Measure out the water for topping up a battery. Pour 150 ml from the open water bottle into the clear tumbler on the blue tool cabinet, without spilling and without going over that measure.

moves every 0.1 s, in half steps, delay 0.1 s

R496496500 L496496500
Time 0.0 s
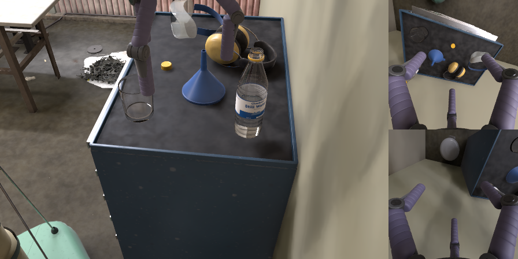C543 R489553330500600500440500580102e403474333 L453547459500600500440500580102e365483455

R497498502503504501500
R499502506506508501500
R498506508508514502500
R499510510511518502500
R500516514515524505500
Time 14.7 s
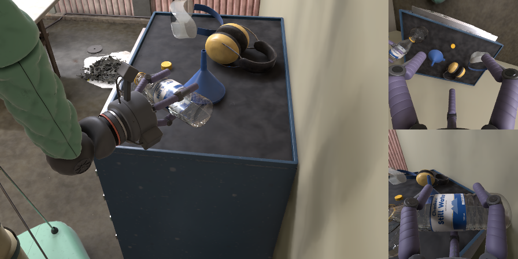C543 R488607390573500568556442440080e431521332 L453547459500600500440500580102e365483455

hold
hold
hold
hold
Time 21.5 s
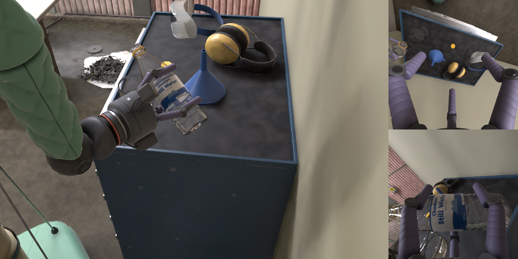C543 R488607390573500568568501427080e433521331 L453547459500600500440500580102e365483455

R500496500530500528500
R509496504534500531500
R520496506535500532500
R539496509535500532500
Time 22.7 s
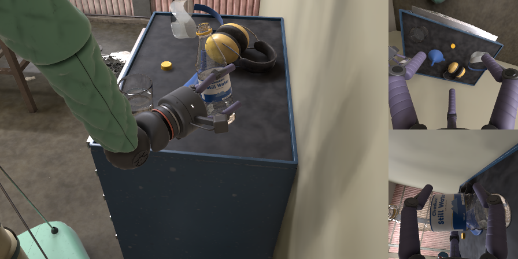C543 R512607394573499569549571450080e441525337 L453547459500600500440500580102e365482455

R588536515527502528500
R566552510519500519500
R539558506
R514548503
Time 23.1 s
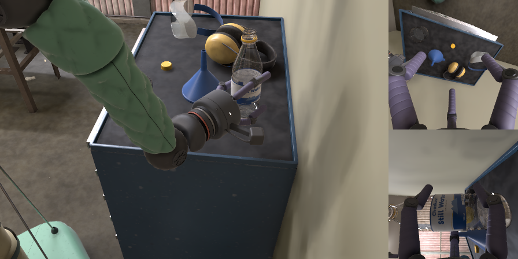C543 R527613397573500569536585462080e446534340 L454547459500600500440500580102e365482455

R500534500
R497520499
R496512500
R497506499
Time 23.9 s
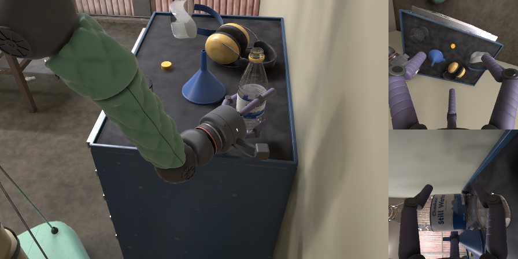C543 R530621397573500569534587464080e448543341 L453547459500600500440500580102e365482455

hold
hold
hold
hold
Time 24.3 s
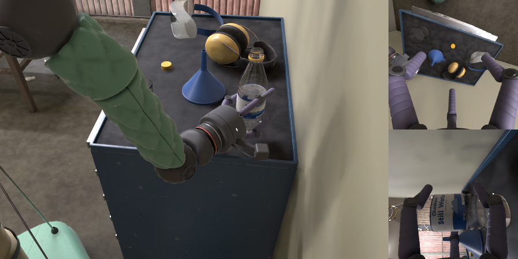C543 R530621397573500569534587464085e448543341 L453547459500600500440500580102e365482455

hold
hold
R491496494
R481494486
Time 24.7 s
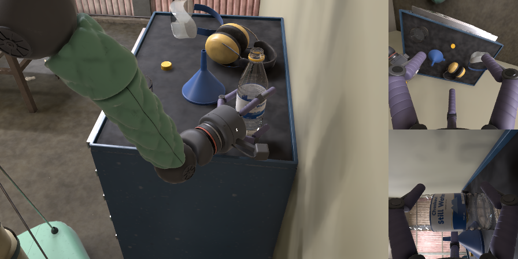C543 R529621397573500569534587464102e448543341 L453547459500600500440500580102e365482455

R468494473
R454494461
R439492444
R427488433
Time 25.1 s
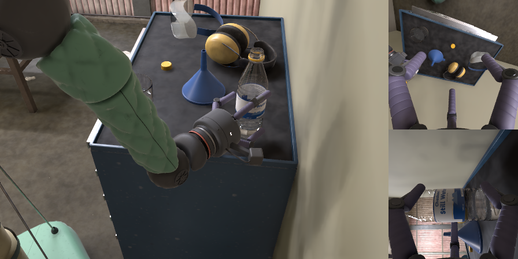C543 R524621392573500568534587463102e446540336 L453547459500600500440500580102e365482455

R424478432
R431472440
R448472455
R465474470
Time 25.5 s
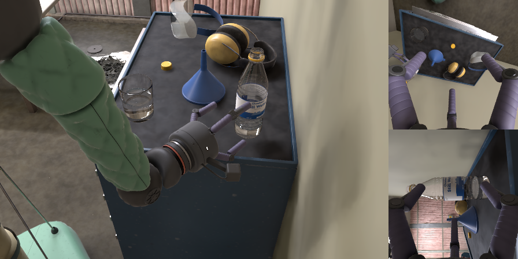C543 R514619382573500568534587463102e443536330 L453547459500600500440500580102e365482455

R480482484
hold
hold
hold
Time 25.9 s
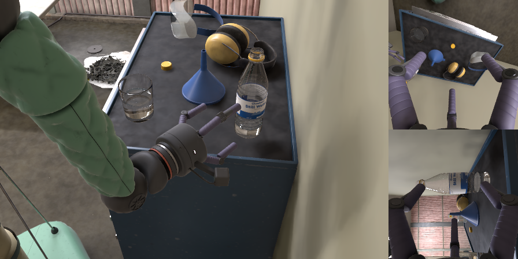C543 R510616378573500569534587463102e440532327 L453547459500600500440500580102e365483455

hold
hold
hold
hold
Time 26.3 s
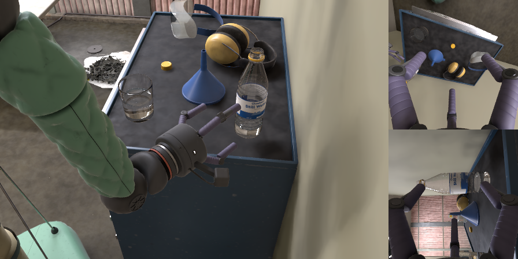C543 R510616378573500569534587464102e440532327 L453547459500600500440500580102e365482455

hold
hold
hold
hold
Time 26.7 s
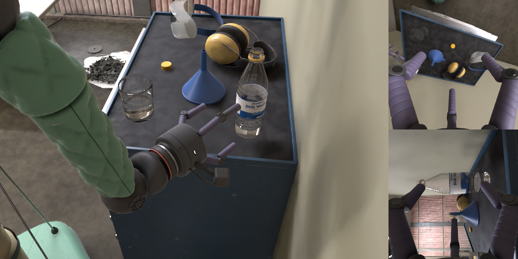C543 R510616378573500569534587464102e440532327 L453547459500600500440500580102e365482455

hold
hold
hold
hold
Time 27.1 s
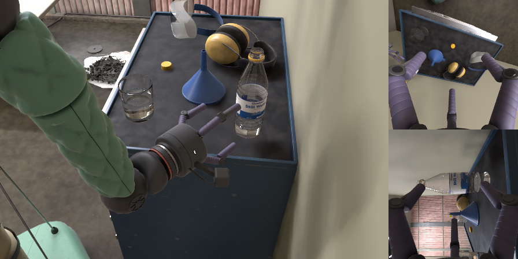C543 R510616378573500569534587464102e440532327 L453547459500600500440500580102e365482455

hold
hold
hold
hold
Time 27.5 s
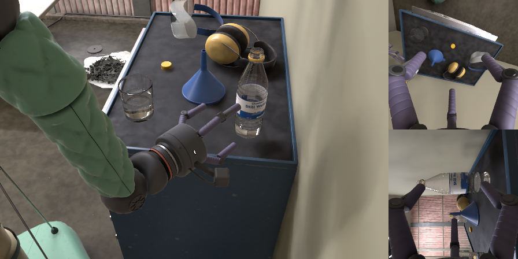C543 R510616378573500569534587464102e440532327 L453547459500600500440500580102e365482455

done
